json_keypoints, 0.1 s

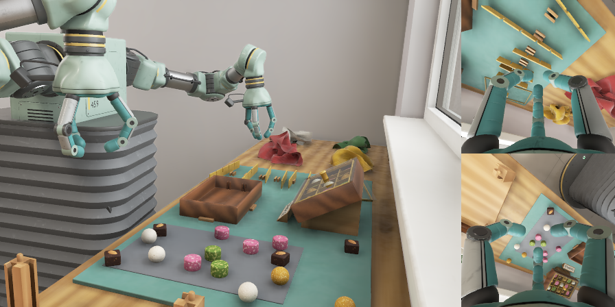R 318 -420 230, 0 1 -100, 0 100 1, 44, tips 0 -30 132, 26 15 132, -26 15 132. L 472 320 147, 17 -1 -99, -83 54 -15, 20, tips 0 18 147, 16 -9 146, -16 -9 147. Base. Camera 676 -999 384, -22 95 -22, 97 23 4
{"right": {"points": [317.3, -420.5, 350.2, 317.7, -451.7, 230.0, 317.7, -387.7, 230.4], "thumb": [0.0, -30.2, 132.5], "index": [25.8, 15.0, 132.3], "middle": [-25.8, 15.0, 132.3]}, "left": {"points": [452.0, 320.6, 265.4, 455.4, 330.7, 144.2, 488.9, 309.0, 150.0], "thumb": [0.0, 17.9, 146.5], "index": [15.9, -8.7, 146.1], "middle": [-16.1, -9.2, 146.7]}, "base": [0.0, 0.0, 0.000]}

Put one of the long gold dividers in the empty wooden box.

{"right": {"points": [317.4, -420.6, 350.5, 317.9, -451.8, 230.3, 317.9, -387.5, 230.7], "thumb": [0.0, -30.5, 132.7], "index": [25.6, 14.9, 132.4], "middle": [-25.6, 14.9, 132.4]}, "left": {"points": [452.9, 288.8, 228.6, 439.5, 293.6, 107.7, 478.9, 284.5, 109.8], "thumb": [0.0, 18.1, 146.6], "index": [16.2, -8.8, 146.2], "middle": [-15.9, -9.6, 146.1]}, "base": [0.0, 0.1, 0.000]}
